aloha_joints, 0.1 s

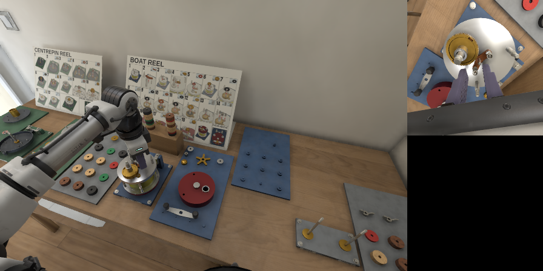R joints -101 92 83 110 -95 -96 30, 563 337 122, 0 0 -100, 64 77 0, 26. Torso joints 645. Base. Head 18 43. Camera 249 26 602, 70 23 -68, 31 -95 0
[-1.765, 1.611, 1.441, 1.920, -1.653, -1.681, 0.531, 0.24, 0.645, 0.000, 0.000, 0.000, 0.315, 0.749]

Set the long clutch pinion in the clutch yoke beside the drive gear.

[-1.763, 1.622, 1.421, 1.915, -1.670, -1.696, 0.531, 0.24, 0.645, 0.000, 0.000, 0.000, 0.313, 0.750]
